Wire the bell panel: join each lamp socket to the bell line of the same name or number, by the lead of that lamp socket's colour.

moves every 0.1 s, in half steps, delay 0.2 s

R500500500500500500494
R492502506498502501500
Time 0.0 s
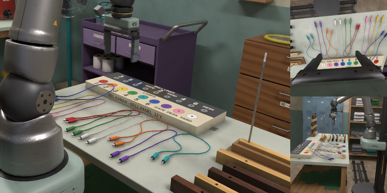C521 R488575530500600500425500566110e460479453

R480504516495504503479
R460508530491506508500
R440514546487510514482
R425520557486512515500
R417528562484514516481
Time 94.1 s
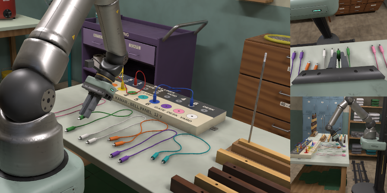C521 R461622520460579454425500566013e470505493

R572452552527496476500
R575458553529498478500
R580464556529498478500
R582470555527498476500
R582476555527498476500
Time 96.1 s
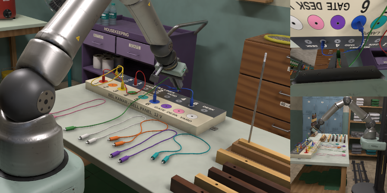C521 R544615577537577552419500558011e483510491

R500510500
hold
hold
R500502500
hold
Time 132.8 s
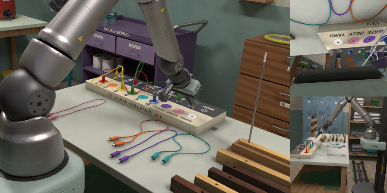C521 R554618544543575550425500566011e495501472

hold
hold
hold
hold
R500508500
R498516501
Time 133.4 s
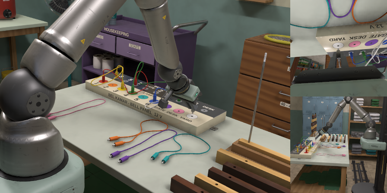C521 R554621544544574550425500566011e497503473

R497520499
R496520498
R499520498
R499522498
R499526498
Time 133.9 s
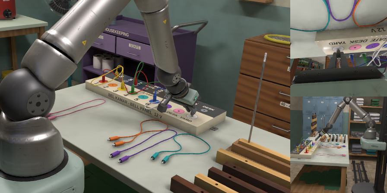C521 R554625544545574551425500566011e498505475

R499530498
R499524498
R499522498
R499510498
R500498500
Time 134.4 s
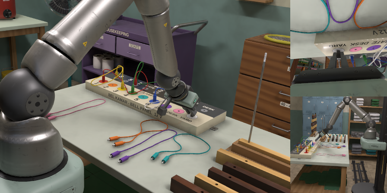C521 R554626544546573552425500566011e499507475

R500494500
hold
hold
R500498500
R500502500502500499513
hold
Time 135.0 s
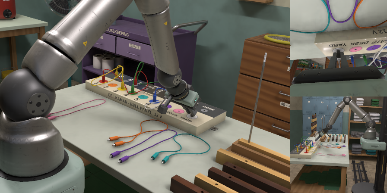C521 R554626544544575550425500566011e499506475

hold
hold
hold
hold
R494488495
R486472487498500501500
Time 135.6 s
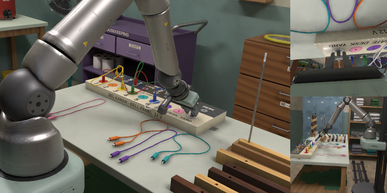C521 R554626544544574551425499566024e499506475

R474454479495502503500
R465442473490502507500
R457442469483504514500
R457448469478506520500
R452456472475506524500
